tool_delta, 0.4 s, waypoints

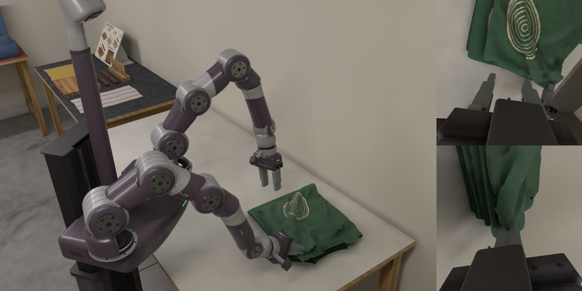R 211 1055 1099, 77 49 41, 36 -86 35, 4. L 139 937 1315, 9 98 -18, 66 -19 -73, 51. Base. Camera 1137, -3 50 87, 100 6 0

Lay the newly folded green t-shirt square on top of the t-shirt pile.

R500500500500500500498 L525445545483498516495 B500500500
